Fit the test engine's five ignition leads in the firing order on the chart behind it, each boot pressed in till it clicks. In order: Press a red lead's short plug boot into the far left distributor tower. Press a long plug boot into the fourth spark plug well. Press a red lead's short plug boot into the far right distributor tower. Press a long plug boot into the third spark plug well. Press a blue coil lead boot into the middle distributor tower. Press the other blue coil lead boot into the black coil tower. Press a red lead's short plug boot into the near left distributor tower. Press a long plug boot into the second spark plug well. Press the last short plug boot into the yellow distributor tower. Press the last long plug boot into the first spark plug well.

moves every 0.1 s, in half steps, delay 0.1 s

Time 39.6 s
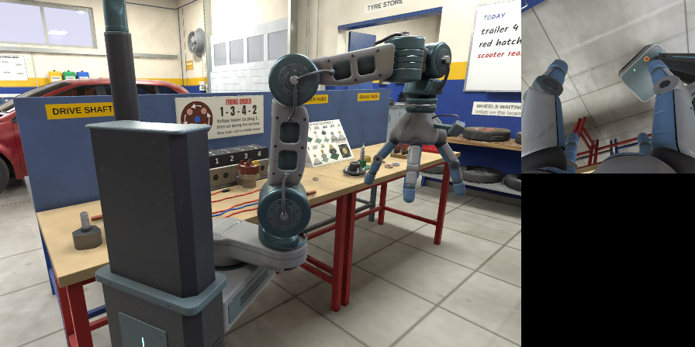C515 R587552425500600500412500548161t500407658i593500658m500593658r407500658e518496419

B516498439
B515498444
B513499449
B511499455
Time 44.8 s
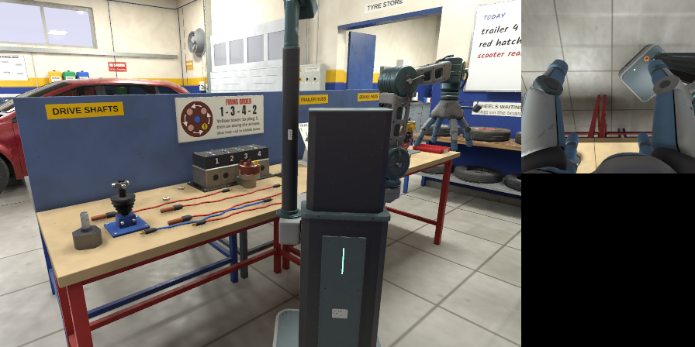C515 R674552562500600500400500509161t500407658i593500658m500593658r407500658e613496527

B500501569
B500501564
B500501558
B500501551
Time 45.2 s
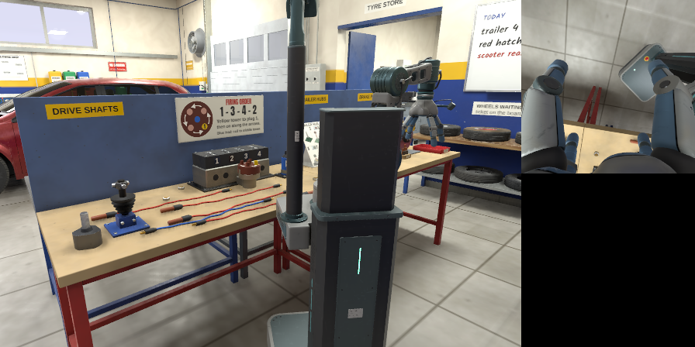C515 R662552584500600500401500488161t500407658i593500658m500593658r407500658e610496538

B500501543
B500501536
B500501528
B500501519
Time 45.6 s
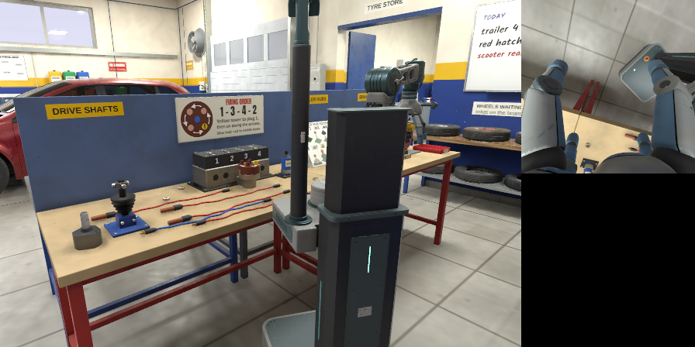C515 R653552596500600500403500475161t500407658i593500658m500593658r407500658e607496544

R502500498 B499501510
hold
hold
hold
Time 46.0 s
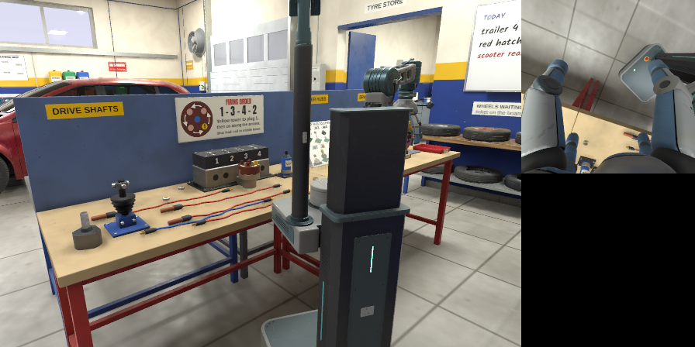C515 R651552598500600500404500473161t500407658i593500658m500593658r407500658e606496545

R487500525t500504500i496500500m500496500r504500500 B500500500
R474500547t500512500i488500500m500488500r512500500e508502519
R467504555t500512500e528504508
R471510543t500511499i489500499m500489499r511500499e541510501
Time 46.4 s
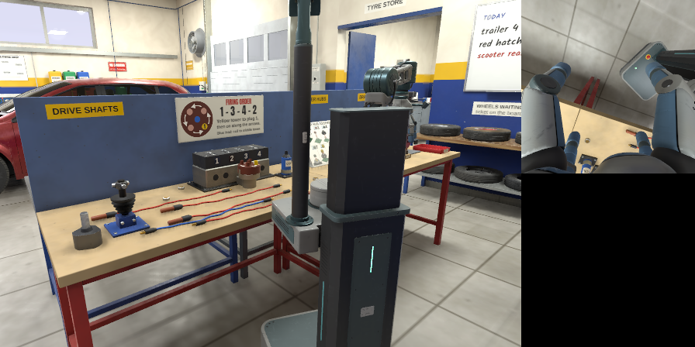C515 R647552605500600500404500473152t500415658i586500658m500586658r414500658e607496547

R471514537t500511499i490500499m500490499r510500499e536512504
R468516542t500512500i489500500m500489500r511500500e523512513
R458520549t500513500i488500500m500488500r512500500
R438530563t500513500i488500500m500488500r512500500
